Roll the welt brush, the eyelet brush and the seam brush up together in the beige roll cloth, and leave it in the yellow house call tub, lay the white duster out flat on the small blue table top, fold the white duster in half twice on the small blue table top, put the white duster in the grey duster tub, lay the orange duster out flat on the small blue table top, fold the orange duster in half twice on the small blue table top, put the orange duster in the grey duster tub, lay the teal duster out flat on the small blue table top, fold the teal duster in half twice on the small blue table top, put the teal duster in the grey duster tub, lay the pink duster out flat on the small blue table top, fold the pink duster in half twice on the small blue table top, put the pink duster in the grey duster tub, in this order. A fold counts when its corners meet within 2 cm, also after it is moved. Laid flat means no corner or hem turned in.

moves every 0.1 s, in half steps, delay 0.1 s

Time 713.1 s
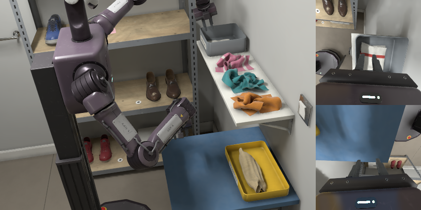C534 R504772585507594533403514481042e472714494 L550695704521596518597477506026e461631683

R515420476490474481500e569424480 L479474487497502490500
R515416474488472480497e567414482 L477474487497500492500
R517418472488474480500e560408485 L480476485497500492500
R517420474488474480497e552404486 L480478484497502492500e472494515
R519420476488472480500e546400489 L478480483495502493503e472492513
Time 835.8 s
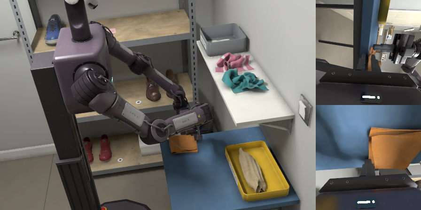C534 R522797606496594534401500488000e477716525 L515798615517521404504402480003e457714661

R496502498
R496502498
R498502500
hold
hold
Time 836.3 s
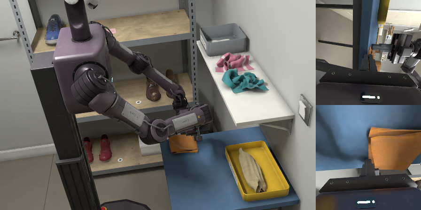C534 R522797606496594534401500488000e477716525 L515798615517520404504402480002e457714661

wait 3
L496496498
R496500498 L496494498
L498490500502502500500
L498484500
R498502498 L498484500
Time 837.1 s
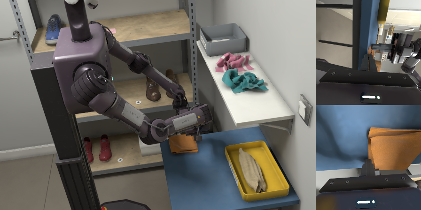C534 R522797606496594534401500488000e477716525 L515797615517521404504402479002e456713664

L498488500
R496502500 L498490498
R496502502 L500492500
R498502504 L500492500
R497502506 L500492502
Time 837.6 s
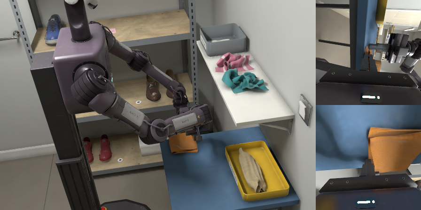C534 R522798606496594534401500488000e477716526 L515794616516521404504402479002e455712666

R495502507 L500494502
R495502507
R497502508 L498496500
R497502508 L500496500
R495502509 L500496500
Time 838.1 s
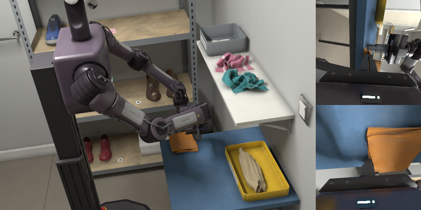C534 R521798608496594534401500488000e477715528 L516794617516521404504402479002e456711666

R495502509
R495502509 L498496500
R495502509
R495502509 L500498500
R495502507 L500498500
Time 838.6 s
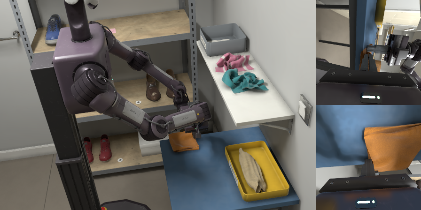C534 R521798611496594534401500489000e477715530 L516794617516521404504402479002e456711665

R496502504
R498502502
hold
hold
hold
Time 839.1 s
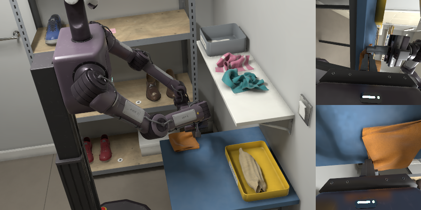C534 R521798612496594534401500488000e477714531 L517794618516521404504402479002e456711665

R496498500
R498496500502498498500
R498494498 L498496498498500500500
R500492496
R504494496
R508498499
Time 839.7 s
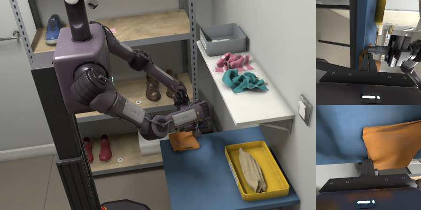C534 R522797612496594534401501488000e477714531 L517794618516521404504402480002e457711665

R510500499
R510500499
R506502499 L498498498
R500504498
R498504498 L498496496
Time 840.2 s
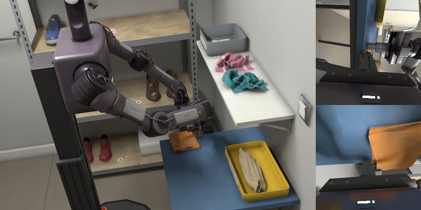C534 R524798613496594535401500488000e479713533 L517794618516520403504402480002e457712664

R496502498 L500496498
L500496498
L502498498
L502498496
L502498496
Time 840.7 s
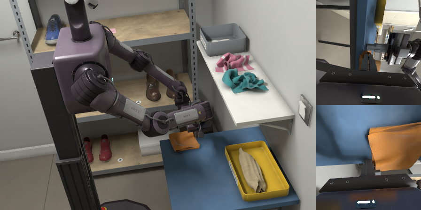C534 R524798613496594535401501488000e478713533 L518794618516520403503402480002e458712663

L504498498e513502479
L504498498e513502477
L502498498e510502481
L502496498e508502485
L502496496
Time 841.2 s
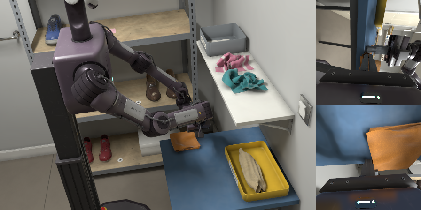C534 R524798613496594535401501488000e479713533 L520794618516520403504402480002e460712659

hold
hold
hold
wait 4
L496496500500500500510
L496494500500500500506
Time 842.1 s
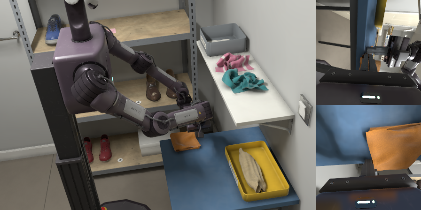C534 R524798613496594535401501488000e478713533 L520794618516520403504402480002e460712659

L496494498
R496500498500502502500 L496496498502500500508
hold
R496500496 L496494498500500500508
hold
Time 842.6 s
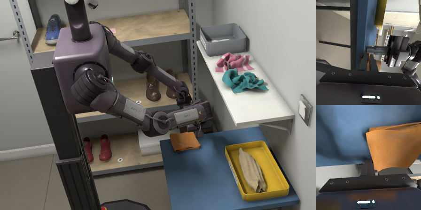C534 R524798613496594535401500488000e479713533 L520794618516521404504402479014e460712660

R496500496498500500500
L496496500
R498498496 L496496504
R498496496 L495496509
R499494494 L493496511500498498503
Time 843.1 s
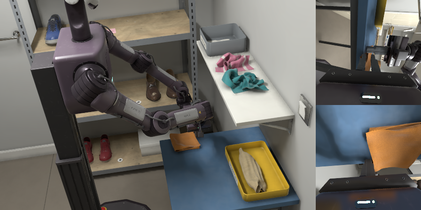C534 R524798612496594534401500488000e479713533 L520794620516521404504402479014e460712660

R500492496 L493498511
R500490496 L493500511500498500505
R501486492 L491502509500496500500
R501482488 L489504509502492500503
R499480488 L487504505502488500500
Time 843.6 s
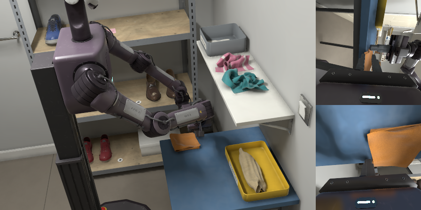C534 R525795611496594533401500489000e479713531 L519795623520521404504402479022e458712662

R500480486 L488504503500488500504
R496480481 L488506501500488500500
R493478477 L490506497500488500504
R489476475 L489506495500488500500
R487476474 L491506493500488500504e480512500
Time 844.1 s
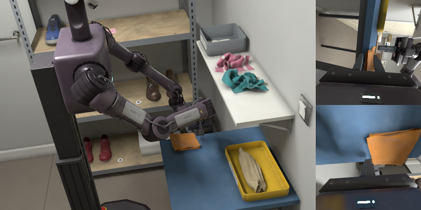C534 R524790606496594534401500489000e479714525 L516798623531521407507402480030e450715667

R488480478 L493504495500490500500
R492486485 L493502495500492500500
R495494491
hold
R498498498
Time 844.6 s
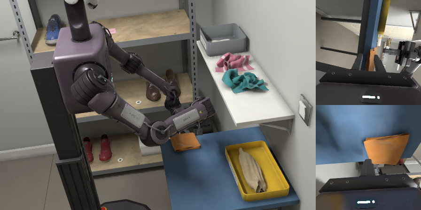C534 R522787603496594534401500488000e478715521 L515799623537521409508402480034e446717668

hold
hold
hold
R497494494500502500500 L498496496
R495488489500504500500 L499496492
R494480483498508498500 L502498486
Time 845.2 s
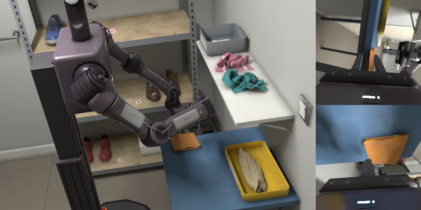C534 R522786602496594534401500490000e477715520 L516799623537521409508402480034e446717668

R492474479496510498500 L502498482
R493470477496512500500 L502498482
R493468475496514500500 L500498484
R495466477496514500500 L500496486
R495464475494514499510e508492487 L499496488
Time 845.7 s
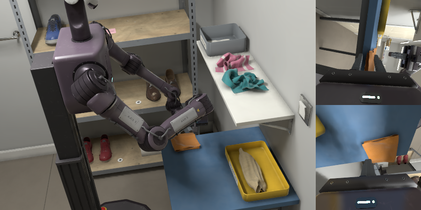C534 R521777596502595530400501502000e476717515 L517799619536521409508402481034e446717666

R495460473494518497507e516484480 L499498490500500500500
R497456473494520497508e523478477 L499498490
R495454473494522499500e538460470 L499496490
R495452473496524500504e549442463 L499496490500500500497
R497452473496524500500e547436463
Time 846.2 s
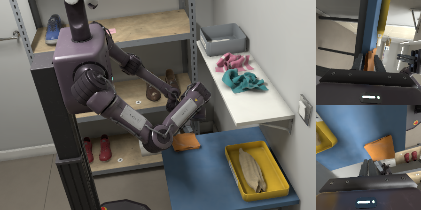C534 R520765590509597524402504522009e483708507 L517799616536521409508402481034e446718666

R497452475498524498500e540438470 L498496496
R497448477500526498500e536436472 L498494496500500500493
R497444477500530496504e535430476 L498494496500500500489
R497444477498530496500e532428482 L498494498
R497450477498528496503e528432487 L496494498500500500496
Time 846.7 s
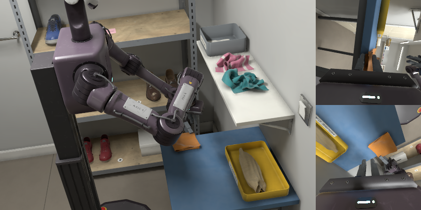C534 R520751583518596519412508546013e493690499 L517798616536521409508402481022e446718666

R498462484500524498500e519446492
R499474490500516498500e513462495 L498496498500500500491
R499486494500508500500e506482499 L498494498500500500491
Re502496500 L498496498500500500495
L498496498
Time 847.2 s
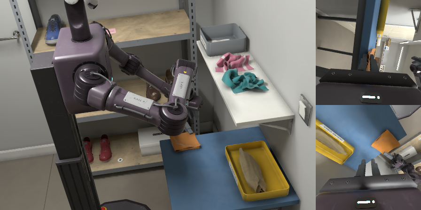C534 R520745581522596517419509557016e496681497 L517797616536520409508402481004e445718667

R498498500
hold
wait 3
R498492496500502498500 L495494495508500501500
R501484494502508496503e504482498 L495486495516500502500
R501474494503512494500e506472497 L493476495524500503500
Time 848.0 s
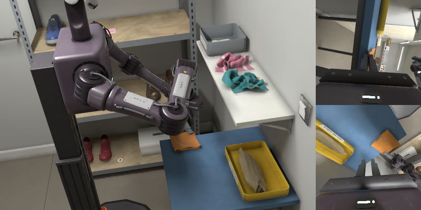C534 R520744581523596516419509558016e496679497 L517797616536525410509403477004e440718670

R503468492503516494500e508462499 L492468499530500502500e437498535
R505464493503518494500e510456501 L492462501534500502500e444494532
R505462493501518492505e510458501 L494462499536500504500
R505464495501516492500e509456507 L496462500536500504500
R506464497503516494500e507456505 L494462499534500504500
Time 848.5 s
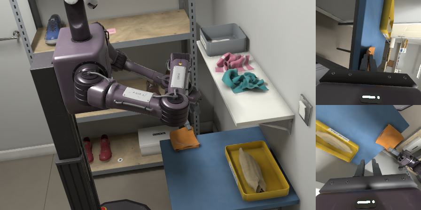C534 R522735579532594514430513571021e499667497 L516788615535551422512415449004e425715680

R508462499503516494500e507452509 L490460499534502504500
R508462499503516494500e507452511 L490458499536502504500
R508460499503516494500e503454510 L490456499536500504500e509490509
R508460497503516494504e501454510 L490456501536500504500e519484512
R508460497505516495500e499458508 L490456501534500504500
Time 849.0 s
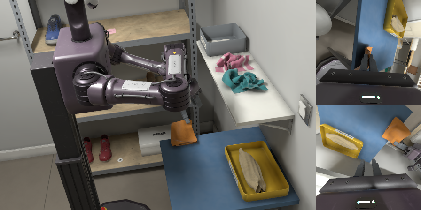C534 R525725580539592511443514581021e500654500 L514777616532575443514436424004e424710686

R510462499505516495505e499460512 L490454503532500504500
R512464499502516496500e497452510 L488456503528500503500
R512466499502514496506e495452511 L490458503524498503500
R514466500505514495500e493456509 L489460505522492505500
R518466502504514496500e493460509 L487460509521486507500
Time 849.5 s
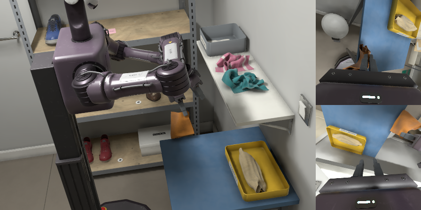C534 R529715580544589508456514589027e499641502 L511765617530589466518459410004e432707686

R520466502504512496500e491458511 L487460511519478506500e545488493
R522468503504512496500e489458511 L486464512517472506500e551478498
R520470502504512496500e489462511 L488468515515470506500e556466503
R518474504504510496503e489468511 L490468513513470506500e567438512
R516478504504508496500e491474511 L490470515511468505500e574408519
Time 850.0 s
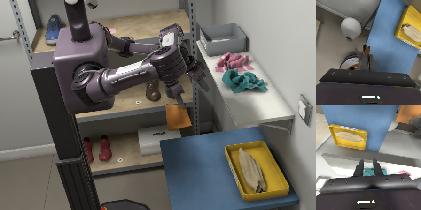C534 R535707581548588507467511594027e496630506 L508755621531594488540475412004e446698688

R514482502504508498500e493480509 L488472517509468505500e571392514
R510484501502506498500e495484509 L490470519509466505500e566392504
R508486501502504498500e495484507 L491468521509464505500e561396495
R504492498e493486505 L493466523508464503500e546406489
R500496498e495488505 L493466523504464500500e532420488
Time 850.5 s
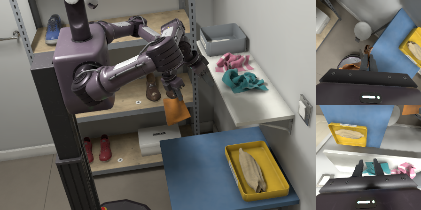C534 R539703582550587506473509596030e493625507 L506747626528596506567485427004e461669689

Re498494504 L495468522502464498500e519436490
L497472522500464496500e515446492
L499476522498464496500e509458493
L501476522498464496500e502464496
L501478522498462496500e505464493
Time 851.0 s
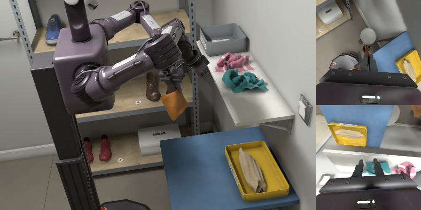C534 R539702582550587506473509596030e493624508 L506740633527595516587483454004e464655688

L499480522499464494500e500468496
L499478522499464494500e498468498
L499476524498464496500e496468500
L503472529498464496500e494468499
L502472530499466494500e490468501
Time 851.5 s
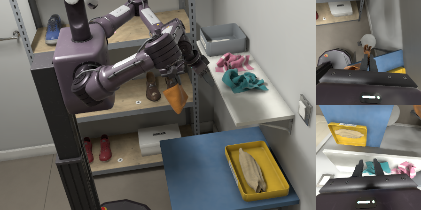C534 R539702582550587506473509596030e493624508 L506734640524594523597478487004e462646687

L502468530499470494500e486464502
R498498498 L502464530498474496500e481464504
L504460531500482498500e479468508
L504456531e477468505
L506448531506502503500e478456497
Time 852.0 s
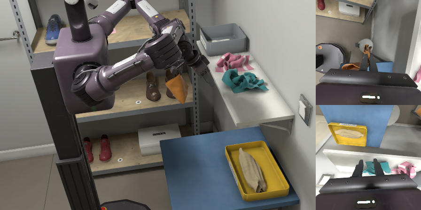C534 R539702582550587506473509596030e493624508 L508725649522594527596474510004e456636689

L508438531511512505500e482442486
L512430532517520508500e485434474
L512426532521524511500e488430466
L515424530523526511500e486434462
L517422530523526509500e484438462
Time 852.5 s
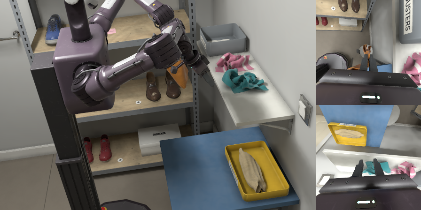C534 R539702582550587506473509596030e493624508 L511707659521591537598481491004e450618683

L517420528522524505500e474438461
L517418526518524500500e463434459
L517412524516524498500e458446467
L518406522517524496500e460464481
L519404522517524496500e465478492
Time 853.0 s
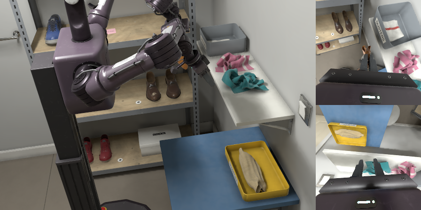C534 R539703582550587506473509596030e493624508 L517684667529584547593487465004e439603675

L523406523517524496500e468484494
L524414521515522496500e474486495
L524422517515520496500e484492500
L526436515511514495500e498500502
L529454513506508497500
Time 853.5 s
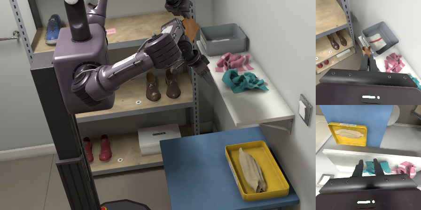C534 R539702582550587506473509596030e493624508 L524661673542576550583490445004e432601675

L539472513504506498500
L551484512
L563490511
L573492511
L573492511
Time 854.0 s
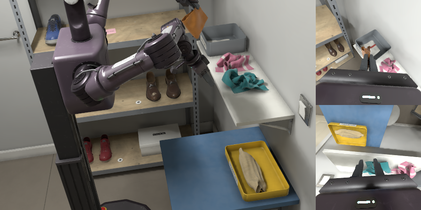C534 R539703582550587506473509596030e493624508 L538655677544574550581490443004e442601670

L569492510e555506462
L555492509
L538494504
L518496500
hold
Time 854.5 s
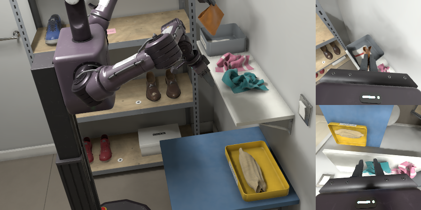C534 R539703582550587506473509596030e493624508 L555654680545574550581490443004e451602663

hold
hold
hold
hold
L498500498
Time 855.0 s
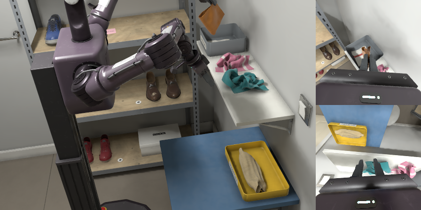C534 R539702582550587506473509596030e493624508 L555653680545574550581490443004e451602663

L498502498
hold
hold
hold
hold
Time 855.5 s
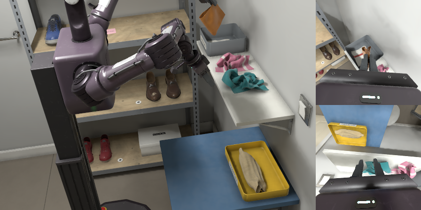C534 R539703582550587506473509596030e493624508 L555654681545574550581490443004e452603663

L514500502
L533502508
L557508515e557532481
L572514519e570546474
L574518519500502498500e572554470
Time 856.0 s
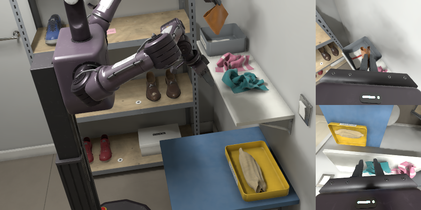C534 R539702582550587506473509596030e493624508 L564655683544574550581490443004e462608659

L565516516e568560472
L541518511500500498500e553552480
L517524506e534536488
L508532503500500498500
L506540501500498498500
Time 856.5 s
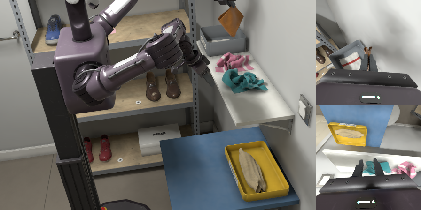C534 R539703582550587506473509596030e493624508 L578662687545574550581489443004e473619656

L504548498500498498500
L504550498498498498500
L500546500498496498500e517534510
L496540502498496500500e515532506
L489538507496494502500
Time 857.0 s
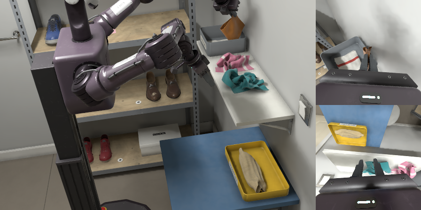C534 R539703582550587506473509596030e493624508 L580675688545574551583488445004e475625660

L483536510494490501500
L474534515491486505500
L470532519489484507500
L465534522487482507500
L463532524485480506500
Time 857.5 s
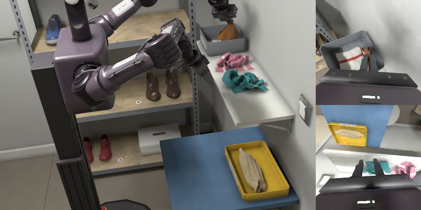C534 R539702582550587506473509596030e493624508 L575685692536579549589487456004e476629662

L463530524485480506500
L463530520485482506500
L466530516485482506500
L466530514485482506500
L466528512485482504500
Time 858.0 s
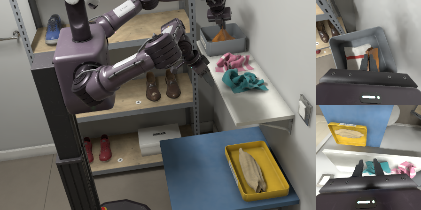C534 R539702582550587506473509596030e493624508 L567695699522588542596488475004e477634664

L466526512483482504500
L466524512483482504500
L469526510483482504500
L471526511483484504500e509524491
L471528511486486502500
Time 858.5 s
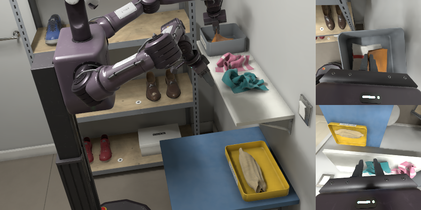C534 R539702582550587506473509596030e493624508 L559702703512594531599489494004e478639665

L473528511486488502500
L475526511484488502500
L477520507488490501500e514526486
L482514502492494501500e504512496
Le505508495
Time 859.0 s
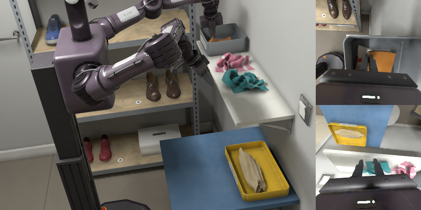C534 R539703582550587506473509596030e493624508 L555709707508598519599491505004e480643665

L488500497
hold
L491500495
hold
L491500495
L489502495
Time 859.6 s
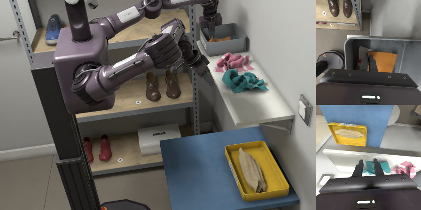C534 R539703582550587506473509596030e493624508 L554710707508598518599491506004e480644664

L487504494500498500500
L484506496e488492517
L485506494e486488518
L484502496500498500510e493498509
L489500495500500500504e502506498
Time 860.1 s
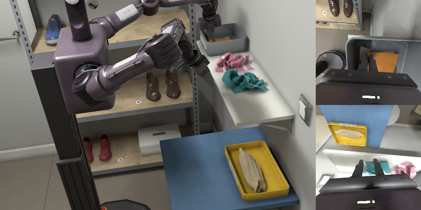C534 R539702582550587506473509596030e493624508 L553711707508598518599491507004e476640670

L491500495500500500507e504508496
L491500495e504508496
L491500495
hold
L493498495500500500505
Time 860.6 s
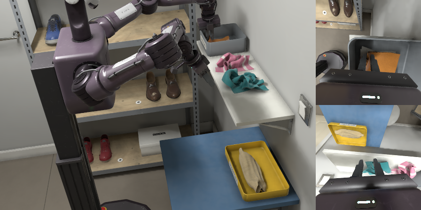C534 R539703582550587506473509596030e493624508 L552712707508598518599491507011e475640671

L493498495
hold
L492496497
L490494497500500500503
L491488495
L493480493
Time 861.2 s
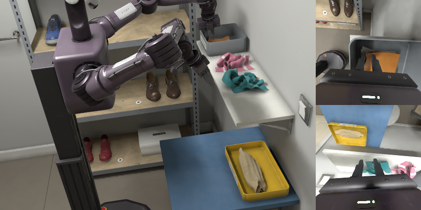C534 R539703582550587506473509596030e493624508 L552711707508598518599491507019e475639671

L493476493
L493474493
L493468491
L495460489502500500503
L493454489
